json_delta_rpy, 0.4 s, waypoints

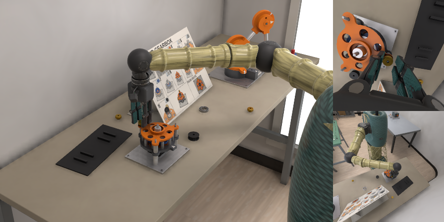R 824 -95 975, -1 -1 -100, 100 5 -1, 31. Base. Camera -122 1034 1888, 51 -69 -51, -80 -60 1

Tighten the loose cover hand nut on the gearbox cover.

{"arm": {"position": {"x": -3.2, "y": 4.5, "z": -0.3}, "rotation": {"roll": 0.5, "pitch": -0.8, "yaw": -0.5}, "grip": 0.00}}
